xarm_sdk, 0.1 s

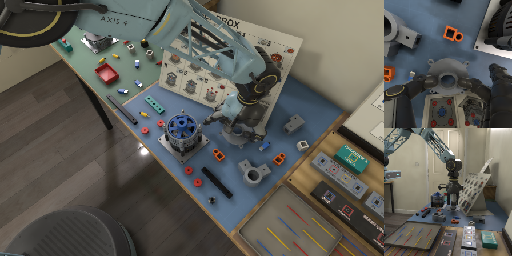R 746 -392 37, 0 3 -100, 2 100 3, 39, tips 0 -32 158, 30 100 174, 0 30 160, -30 101 174. Camera 331 -525 746, 41 31 -86, 58 -82 -2
arm.set_servo_cartesian([745.6, -392.0, 37.4, 178.2, -0.1, 178.6])
arm.set_gripper_position(217)
arm.move_thumb(0.0, -32.1, 157.8)
arm.move_index(30.3, 100.4, 174.4)
arm.move_middle(0.0, 30.0, 159.7)
arm.move_ring(-30.3, 100.5, 174.3)

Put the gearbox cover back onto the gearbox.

arm.set_servo_cartesian([746.0, -391.6, 56.7, 178.2, -0.1, 178.6])
arm.set_gripper_position(133)
arm.move_thumb(0.0, -26.8, 155.5)
arm.move_index(30.3, 100.0, 174.6)
arm.move_middle(0.0, 21.4, 156.6)
arm.move_ring(-30.3, 100.1, 174.5)
